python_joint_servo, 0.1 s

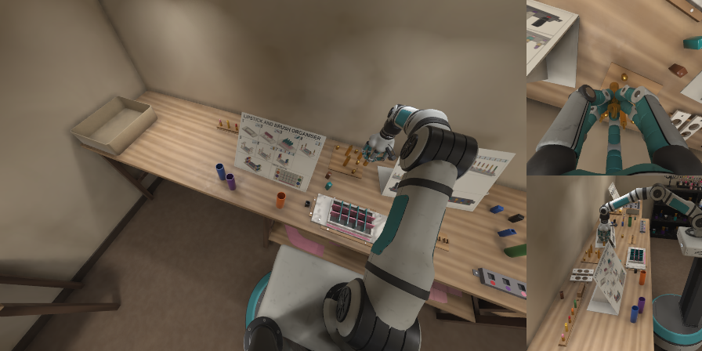R joints 5 57 63 0 60 -65, 749 -57 948, 0 0 -100, 50 86 0, 14, tips 0 -15 146, 14 -4 146, 9 12 146, -9 12 147, -14 -4 146. Torso joints 742. Base. Camera 11 213 1676, 51 20 -83, 36 -93 0
arm.servo_j([0.084, 0.995, 1.097, 0.000, 1.045, -1.129])
arm.gripper.move(0.014)
arm.move_thumb(0.000, -0.015, 0.146)
arm.move_index(0.014, -0.004, 0.146)
arm.move_middle(0.009, 0.012, 0.146)
arm.move_ring(-0.009, 0.012, 0.147)
arm.move_little(-0.014, -0.004, 0.146)
torso.move(0.742)
base.move(0.000, 0.000, 0.000)

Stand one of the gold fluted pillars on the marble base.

arm.servo_j([0.118, 0.817, 1.358, -0.003, 0.965, -1.371])
arm.gripper.move(0.000)
arm.move_thumb(0.000, 0.002, 0.135)
arm.move_index(-0.010, 0.002, 0.130)
arm.move_middle(-0.004, -0.006, 0.131)
arm.move_ring(0.006, -0.010, 0.130)
arm.move_little(0.010, 0.003, 0.130)
